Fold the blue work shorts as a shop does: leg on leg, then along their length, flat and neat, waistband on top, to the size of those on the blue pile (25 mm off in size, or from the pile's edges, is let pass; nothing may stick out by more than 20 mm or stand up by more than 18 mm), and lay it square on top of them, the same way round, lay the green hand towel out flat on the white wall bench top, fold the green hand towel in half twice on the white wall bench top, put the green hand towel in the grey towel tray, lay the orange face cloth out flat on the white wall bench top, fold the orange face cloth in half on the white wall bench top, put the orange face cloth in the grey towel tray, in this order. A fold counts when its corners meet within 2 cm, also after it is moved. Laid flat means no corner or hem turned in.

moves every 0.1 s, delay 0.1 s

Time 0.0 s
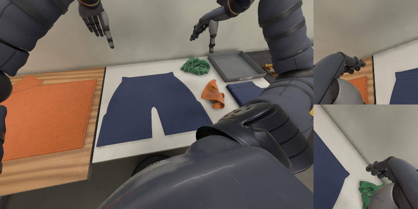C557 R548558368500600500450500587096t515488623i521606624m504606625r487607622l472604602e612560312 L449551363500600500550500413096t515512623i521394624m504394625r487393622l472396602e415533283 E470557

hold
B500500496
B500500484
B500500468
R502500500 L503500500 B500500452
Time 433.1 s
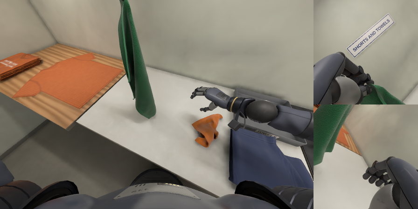C551 R550598331468587537444451567060t515509624i521584625m504584625r488585622l473587609e638551245 L477508348543582537437557447000t515453623i522443627m505453622r488453621l472451609e382525284 E500552

hold
hold
hold
hold
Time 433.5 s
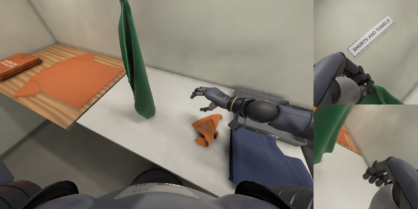C551 R550598331468587537444451567060t515509624i521584625m504584625r488585622l473587609e638551245 L477508348543582537437557447000t515453623i522443627m505453622r488453621l472451609e382525284 E500552

hold
hold
hold
hold
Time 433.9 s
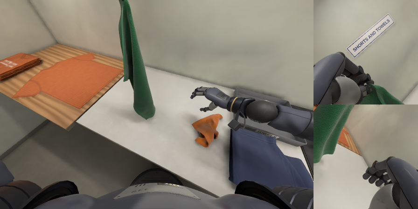C551 R550598331468587537444451567060t515509624i521584625m504584625r488585622l473587609e638551245 L477508348543582537437557447000t515453623i522443627m505453622r488453621l472451609e382525284 E500552

hold
hold
hold
hold
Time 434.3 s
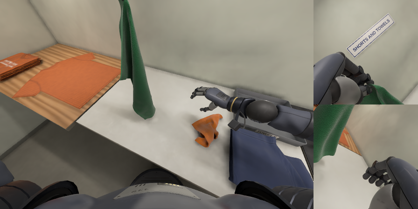C551 R550598331468587537444451567060t515509624i521584625m504584625r488585622l473587609e638551245 L477508348543582537437557447000t515453623i522443627m505453622r488453621l472451609e382525284 E500552

hold
hold
hold
hold
hold
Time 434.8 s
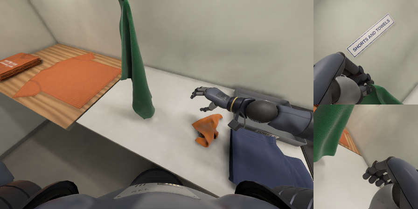C551 R550598331468587537444451567060t515509624i521584625m504584625r488585622l473587609e638551245 L477508348543582537437557447000t515453623i522443627m505453622r488453621l472451609e382525284 E500552

hold
hold
hold
hold
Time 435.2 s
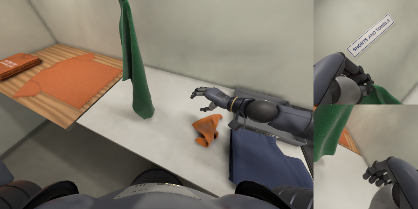C551 R550598331468587537444451567060t515509624i521584625m504584625r488585622l473587609e638551245 L477508348543582537437557447000t515453623i522443627m505453622r488453621l472451609e382525284 E500552

hold
hold
hold
hold
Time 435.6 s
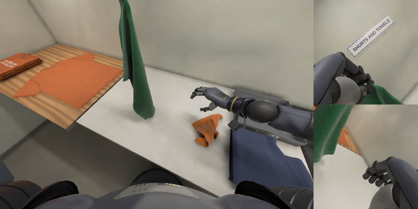C551 R550598331468587537444451567060t515509624i521584625m504584625r488585622l473587609e638551245 L477508348543582537437557447000t515453623i522443627m505453622r488453621l472451609e382525284 E500552

hold
hold
hold
hold
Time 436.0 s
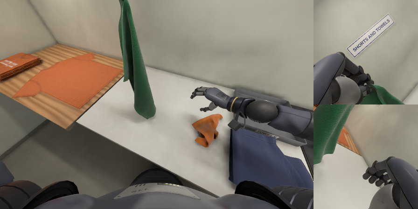C551 R550598331468587537444451567060t515509624i521584625m504584625r488585622l473587609e638551245 L477508348543582537437557447000t515453623i522443627m505453622r488453621l472451609e382525284 E500552

hold
hold
hold
hold
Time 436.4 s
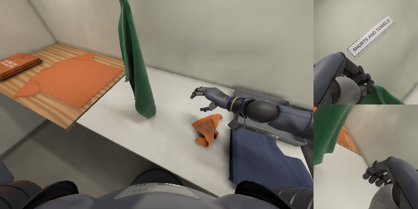C551 R550598331468587537444451567060t515509624i521584625m504584625r488585622l473587609e638551245 L477508348543582537437557447000t515453623i522443627m505453622r488453621l472451609e382525284 E500552

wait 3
R495496505498502504500 L500499505500497499500
R491491510496504509500 L499499511499494498500
R489490512496505510500 L499499513499493498500
R489491511496505510500 L499499513499493499500
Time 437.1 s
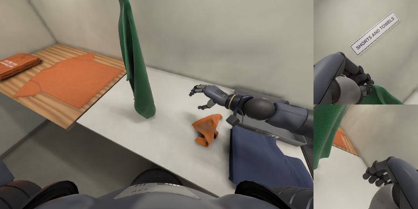C551 R546595334461585535452449571060t515509624i521584625m504584625r488585622l473587609e637551250 L477508351542582539442558443000t515453623i522443627m505453622r488453621l472451609e382524285 E500552

R490490511496505510500 L499498512500493499500
R490490511496506510500 L500498511500493498500e503493500
R490490511497506510500 L500499511499493498500
R490491510497505510500 L499499512499493499500
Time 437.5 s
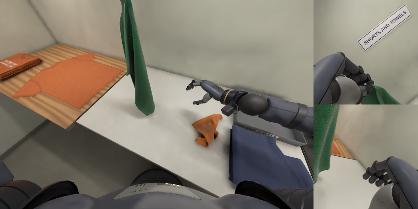C551 R541591339451580534466447577060t515509624i521584625m504584625r488585622l473587609e636552256 L477507357540581543449558437000t515453623i522443627m505453622r488453621l472451609e384522285 E500552

R490491510496505510500 L499499512499493499500
R490491510496505510500 L500499511500493498500
R491491509496505510500 L499499510500493498500
R491492509496505510500 L499499510499493499500
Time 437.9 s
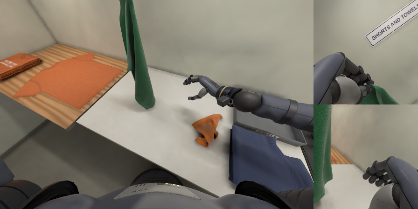C551 R537587343442575533480448583060t515509624i521584625m504584625r488585622l473587609e635554261 L476507362537581546457559431000t514453623i522443627m505453622r488453621l472451609e386520287 E500552

R490492509496505510500e496504512 L499499510499493499500
R490492508496505510500e496502512 L500499510500493498500
R491492508497505510500 L500500509500493498500
R492493508496505510500 L499500509499493499500
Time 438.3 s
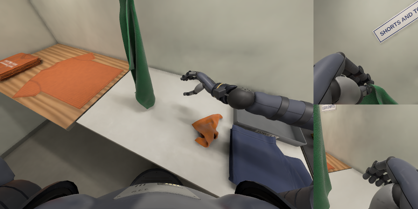C551 R532583347434567534494450587060t515509624i521584625m504584625r488585622l473587609e633556266 L476507366534580549466559427000t514453623i522443627m505452622r488453621l472451609e388518288 E500552

R492493507496505510500 L500499509499493499500
R492493506496505510500 L500499508499494498500
R492493506496506510500 L500500508499494498500
R491493506496506509500 L499500508500493499500
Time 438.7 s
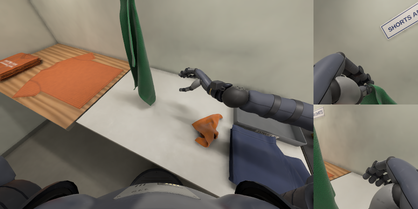C551 R529580350427559535508456590060t515509624i521584625m504584625r488585622l473587609e631559270 L476507370531580551475558423000t514453623i522443627m505452622r488453621l472451609e391517290 E500552

R491494505496505509500 L500500507500493499500e506493501
R493494505497505510500 L500499507499493498500
R493494504497505510500 L500499506499493498500
R493494503496505510500 L500500506499493499500
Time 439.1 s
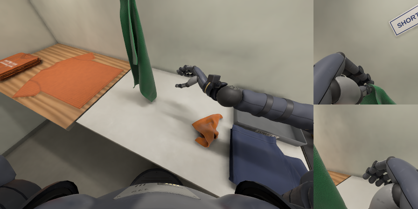C551 R525577352422550538521463591060t515509624i521584625m504584625r488585622l473587609e628563274 L475506373528580553484558420000t514453623i522443627m505452622r488453621l472451609e393514291 E500552

R491493503496505510500 L500500507499494499500
R490492504496505510500 L500500508500494499500
R487490505496505510500 L500501509500494499500
R486489505496505510500 L499502510500495498500
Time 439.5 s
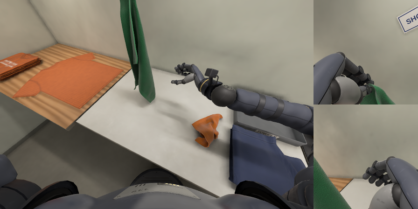C551 R520573354418540541532473591060t515509624i521584625m504584625r488585622l473587609e625566279 L475507377524580555493558419000t514453623i522443627m505452622r488453621l472451609e397513293 E500552

R485489504496505510500e487504518 L499504511500496498500
R486489504496505510500 L499505511500495499500
R486489504497505509500 L500506510500495499500
R488490503496505509500 L501507508500496499500
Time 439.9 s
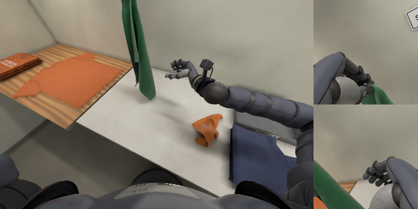C551 R514568356416530545542484589060t515509624i521584625m504584625r488585622l473587609e619568286 L475509382522580556500558418000t514453623i522443627m505452622r488453621l472451609e399513295 E500552

R489491502496505510500 L500507507500496498500
R489492502496505510500 L499508506500495498500
R489493501496505510500e482514512 L499509505501495499500
R491494501497505509500e483518509 L500509503500496499500
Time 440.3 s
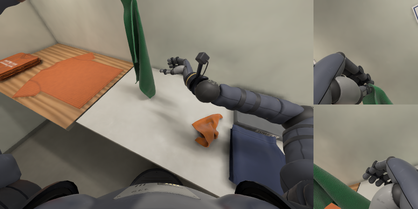C551 R510564357416521550550496586060t515509624i521584625m504584625r488585622l473587609e612573292 L475512385520579558506558419000t514453623i522443627m505452622r488453621l472451609e401515296 E500552

R495496500498503506500e490514504 L501505501500497499500
hold
hold
hold
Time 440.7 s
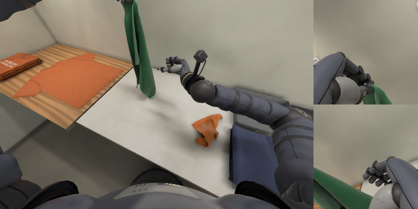C551 R508563357416517552553501585060t515509624i521584625m504584625r488585622l473587609e609577293 L475514385519579558509558419000t514453623i522443627m505452622r488453621l472451609e401515297 E500552

hold
hold
hold
L500500499
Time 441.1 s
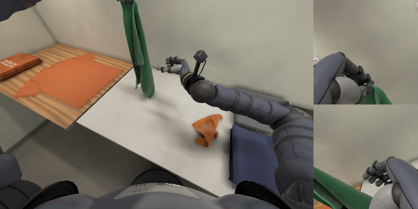C551 R508563357416517552553500585060t515509624i521584625m504584625r488585622l473587609e610577293 L475514385519579558509558419000t514453623i522443627m505452622r488453621l472451609e401515297 E500552

hold
hold
R500500500
hold
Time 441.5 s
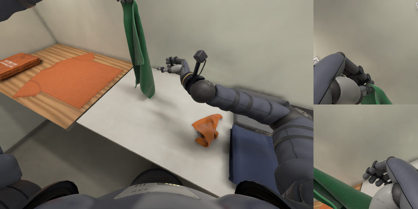C551 R508563357416517552553500585060t515509624i521584625m504584625r488585622l473587609e610577293 L475514385519579558509558419000t514453623i522443627m505452622r488453621l472451609e401515297 E500552

hold
hold
hold
hold
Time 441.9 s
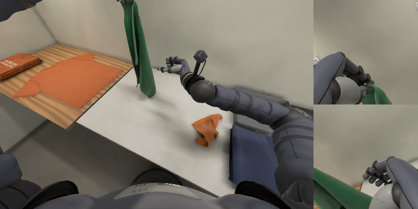C551 R508563357416517552553500585060t515509624i521584625m504584625r488585622l473587609e609577293 L475514385519579558509558419000t514453623i522443627m505452622r488453621l472451609e401515297 E500552

hold
hold
hold
hold
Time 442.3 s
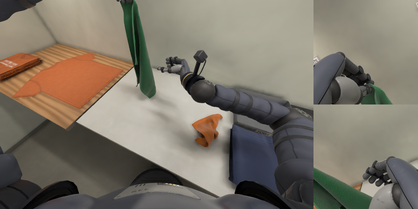C551 R508563357416517552553500585060t515509624i521584625m504584625r488585622l473587609e610577293 L475514385519579558509558419000t514453623i522443627m505452622r488453621l472451609e401515297 E500552

hold
hold
hold
hold
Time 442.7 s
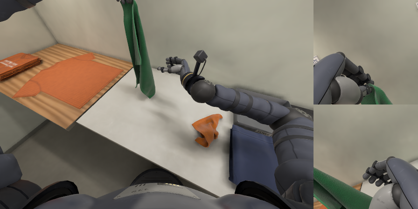C551 R508563357416517552553500585060t515509624i521584625m504584625r488585622l473587609e610577293 L475514385519579558509558419000t514453623i522443627m505452622r488453621l472451609e401515297 E500552

hold
hold
hold
hold
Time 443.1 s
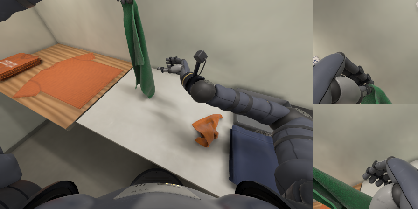C551 R508563357416517552553500585060t515509624i521584625m504584625r488585622l473587609e610577293 L475514385519579558509558419000t514453623i522443627m505452622r488453621l472451609e401515297 E500552

hold
hold
hold
hold
hold
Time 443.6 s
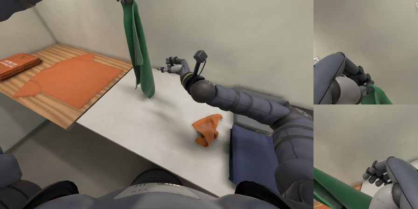C551 R508563357416517552553500585060t515509624i521584625m504584625r488585622l473587609e610577293 L475514385519579558509558419000t514453623i522443627m505452622r488453621l472451609e401515297 E500552

hold
hold
hold
hold
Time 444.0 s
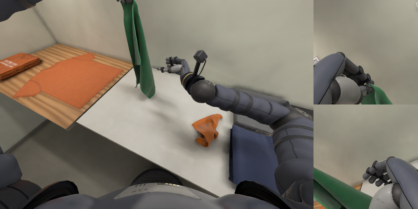C551 R508563357416517552553500585060t515509624i521584625m504584625r488585622l473587609e610577293 L475514385519579558509558419000t514453623i522443627m505452622r488453621l472451609e401515297 E500552

hold
hold
hold
hold
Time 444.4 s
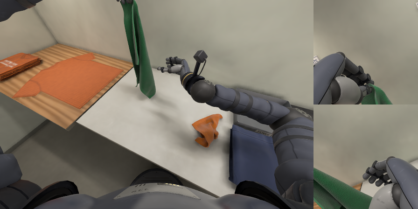C551 R508563357416517552553500585060t515509624i521584625m504584625r488585622l473587609e610577293 L475514385519579558509558419000t514453623i522443627m505452622r488453621l472451609e401515297 E500552

hold
R490497497499502499500l500499500
R481494494499504498500t500502500i500499500r500499500
R475493493498504497500t500501500m500499500
R475494494498505497500l500499500e468496524
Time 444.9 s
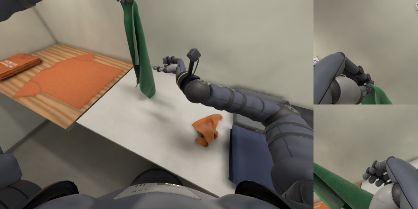C551 R502561355419520555556501583059t515510624i521584625m504584625r488584622l473586610e601577299 L475514385519579558509558419000t514453623i522443627m505452622r488453621l472451609e401515297 E500552

R475495495498505497500e466495523
R476495496498505497500t500501500r500499500e464495521
R476495498497506497500t500505500i500497500m500499500e463495520
R475496499497506497500t501500500i500499500m500499500r500499500l500499500e461493518
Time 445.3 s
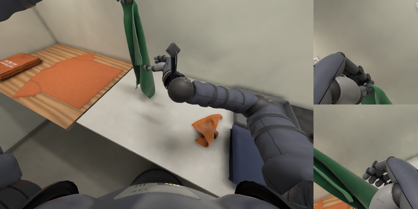C551 R492559354425526561563501578057t515511624i521583625m504583625r488583622l473585610e586575309 L475514385519579558509558419000t514453623i522443627m505452622r488453621l472451609e401515297 E500552

R474497500498506497500t500505500i500497500m500498500r500499500e462494515
R475499501498505497500t500499500i500501500m500499500e464494512
R477501505i500501500e471496508
R480503510499501499500i500501500e479498505
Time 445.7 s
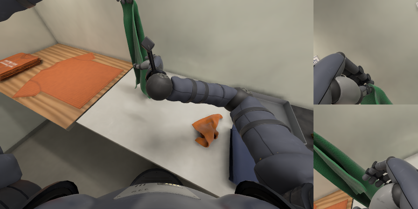C551 R481559355430531565568500573054t515513624i521582625m504582625r488583622l473584610e571572314 L475514385519579558509558419000t514453623i522443627m505452622r488453621l472451609e401515297 E500552

R483505515e486499503 L501499500
R487507518
R490508519
R493509518
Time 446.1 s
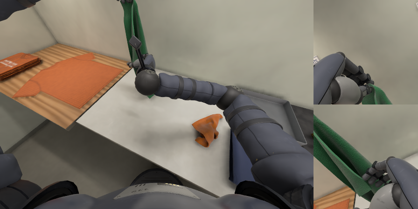C551 R475562363430531565568500573055t515512624i521582625m504582625r488583622l473584610e566573315 L475514385519579558509558419000t514453623i522443627m505452622r488453621l472451609e401515297 E500552

R496505512
hold
hold
R501500499
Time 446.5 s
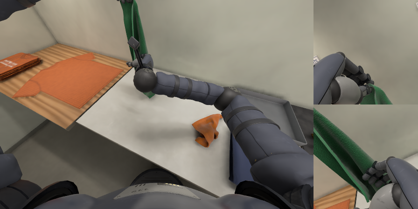C551 R474563366430531565568500573055t515512624i521582625m504582625r488583622l473584610e565573315 L475514385519579558509558419000t514453623i522443627m505452622r488453621l472451609e401515297 E500552

hold
hold
hold
hold
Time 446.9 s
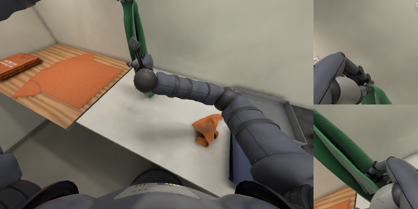C551 R474563366430531565568500573055t515512624i521582625m504582625r488583622l473584610e565573315 L475514385519579558509558419000t514453623i522443627m505452622r488453621l472451609e401515297 E500552

hold
hold
hold
hold
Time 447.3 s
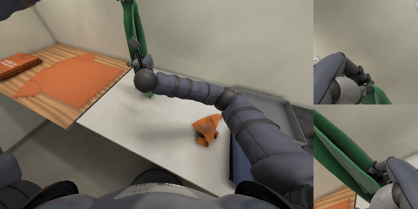C551 R474563366430531565568500573055t515512624i521582625m504582625r488583622l473584610e565573315 L475514385519579558509558419000t514453623i522443627m505452622r488453621l472451609e401515297 E500552

R500500502t500504500i500496500m500496500r500496500l500497500
R500500504t501508500m500498500r500494500l500494500
R500500505t500503500i500497500m500497500r500497500l500499500
R500500505t500504500i500495500m500495500r500495500l500494500
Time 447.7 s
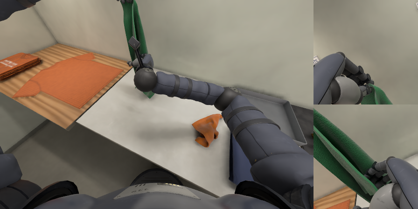C551 R474563367430531565568500573047t515517624i521579625m504579625r488578622l473580610e565573315 L475514385519579558509558419000t514453623i522443627m505452622r488453621l472451609e401515297 E500552

R500500505t500504500i500495500r500495500l500497500
R500500505t500508500i500492500m500492500r500491500l500491499
R502500504t500502500i500499500m500499500r500495500l500495500e503498500
R503500504t500512498i500494499m500496499r500495500l500495500e504497500
